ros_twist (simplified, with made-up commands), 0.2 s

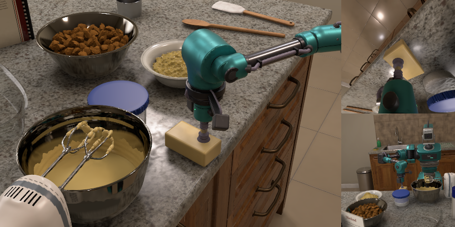R 483 -223 38, 0 0 -100, 55 84 0, 0. Camera 177 399 603, 42 -69 -59, -86 -51 -1

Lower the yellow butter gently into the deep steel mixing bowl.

twist: {linear: {x: -0.001, y: -0.001, z: 0.151}, angular: {x: 0.04, y: 0.00, z: 0.13}}
gripper: {position: 0.000}
